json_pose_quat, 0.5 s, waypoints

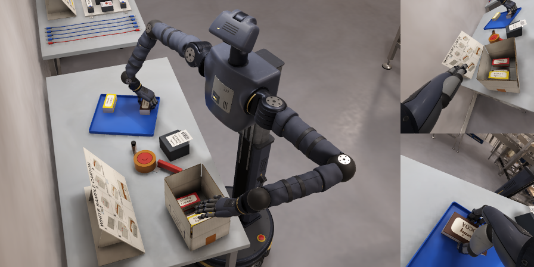R 147 -601 33, 4 -17 -99, -77 62 -14, 52, tips 15 13 125, 21 80 126, 4 80 126, -13 80 122, -27 81 109. L 401 391 341, 0 0 -100, -50 87 0, 30, tips 55 -104 74, 27 -144 97, 4 -153 102, -17 -144 98, -40 -122 85. Base. Camera 1007 1023 1648, -43 -56 -71, -81 59 2
{"right": {"position": [0.147, -0.601, 0.033], "rotation": [0.017, 0.427, -0.900, 0.085], "gripper": 0.052, "thumb": [0.015, 0.013, 0.125], "index": [0.021, 0.080, 0.126], "middle": [0.004, 0.080, 0.126], "ring": [-0.013, 0.080, 0.122], "little": [-0.027, 0.081, 0.109]}, "left": {"position": [0.401, 0.391, 0.341], "rotation": [0.001, 0.260, -0.966, 0.002], "gripper": 0.030, "thumb": [0.055, -0.104, 0.074], "index": [0.027, -0.144, 0.097], "middle": [0.004, -0.153, 0.102], "ring": [-0.017, -0.144, 0.098], "little": [-0.040, -0.122, 0.085]}, "base": [0.000, 0.000, 0.000]}

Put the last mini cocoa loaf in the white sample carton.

{"right": {"gripper": 0.035, "thumb": [0.015, 0.028, 0.123], "index": [0.021, 0.074, 0.125], "middle": [0.004, 0.078, 0.125], "ring": [-0.012, 0.076, 0.122], "little": [-0.028, 0.078, 0.109]}, "left": {"thumb": [0.056, -0.105, 0.075], "middle": [0.005, -0.153, 0.102], "ring": [-0.018, -0.144, 0.097], "little": [-0.040, -0.123, 0.085]}}
